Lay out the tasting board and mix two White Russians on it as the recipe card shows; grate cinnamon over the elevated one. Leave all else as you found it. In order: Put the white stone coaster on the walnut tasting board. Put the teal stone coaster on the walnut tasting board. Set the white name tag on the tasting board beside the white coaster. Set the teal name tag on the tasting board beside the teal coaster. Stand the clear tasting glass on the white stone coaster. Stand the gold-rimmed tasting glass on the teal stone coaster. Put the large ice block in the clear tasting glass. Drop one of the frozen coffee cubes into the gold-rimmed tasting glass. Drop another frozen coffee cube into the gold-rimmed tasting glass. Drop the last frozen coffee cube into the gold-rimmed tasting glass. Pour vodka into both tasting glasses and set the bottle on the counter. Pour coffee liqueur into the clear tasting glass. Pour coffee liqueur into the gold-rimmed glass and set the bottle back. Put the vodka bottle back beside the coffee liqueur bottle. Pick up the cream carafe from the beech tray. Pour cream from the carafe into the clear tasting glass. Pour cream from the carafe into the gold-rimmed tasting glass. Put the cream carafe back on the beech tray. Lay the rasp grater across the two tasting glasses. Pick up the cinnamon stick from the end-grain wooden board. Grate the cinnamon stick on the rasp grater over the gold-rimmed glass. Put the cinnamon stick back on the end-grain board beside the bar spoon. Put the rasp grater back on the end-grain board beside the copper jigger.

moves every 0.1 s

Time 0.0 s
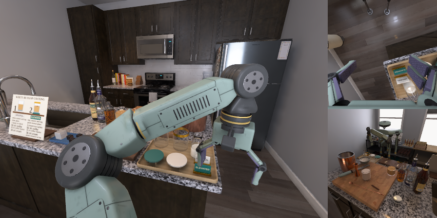C518 R541566323500600500417500555120e462546307 E533518

hold
R500497500
R500490500e500491500
R500482500e500482500
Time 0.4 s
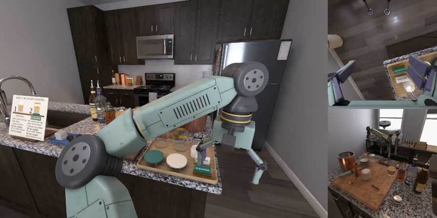C518 R541566323500600500417500555120e462546307 E533518

R500476500e500476500
R500475500e500476500
R500477500e500477500
R500483500e499481500
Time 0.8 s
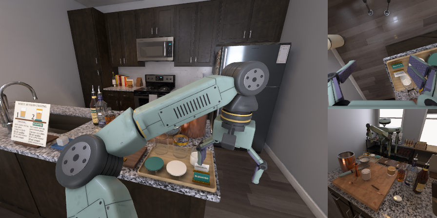C518 R541566323500600500417500555120e462546307 E533518

R500492500e499489500
hold
hold
hold
hold
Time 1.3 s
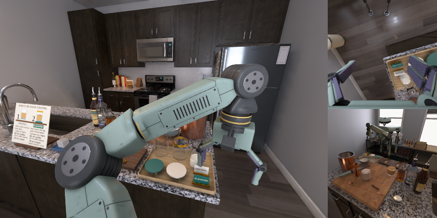C518 R541566323500600500416500555120e462545307 E533518

E499501
E483516
E455543
E424573
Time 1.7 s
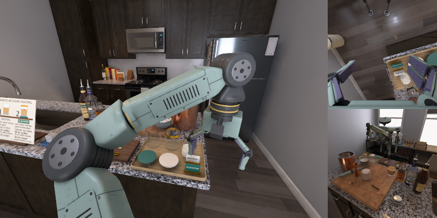C523 R532564327500600500412500547120e455543303 E528523

E405592
E406591
E429568
hold
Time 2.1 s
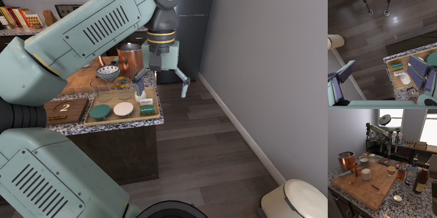C543 R495557335500600500401500513120e431536286 E507543

hold
hold
hold
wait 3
B500501500
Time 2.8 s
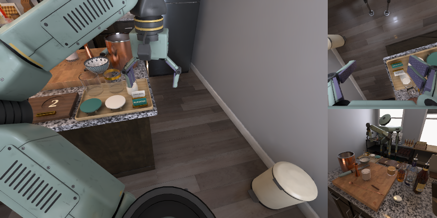C545 R491556335500600500400500509120e429535284 E505545

B500504502
B501508504
B501512505
B501517507
